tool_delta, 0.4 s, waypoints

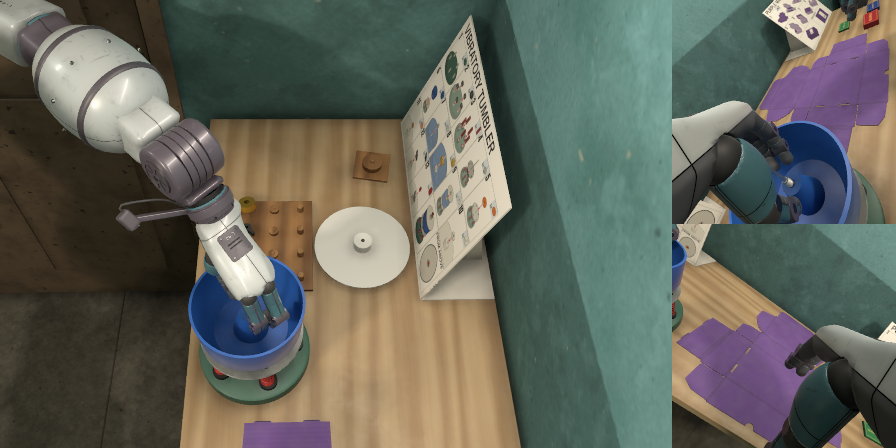R -201 892 94, 0 100 -1, 100 0 8, 119, tips 21 -14 152, 30 130 154, 6 130 154. L -99 919 465, 5 100 1, -69 3 72, 42, tips 21 -27 153, 34 -89 155, 9 -89 155. Base. Camera 1098, 3 83 55, 100 -3 0

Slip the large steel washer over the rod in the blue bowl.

R500500500t500500500i500500500m500500500 L497498415500500500499t500500500i500500500m500500500 B500500500
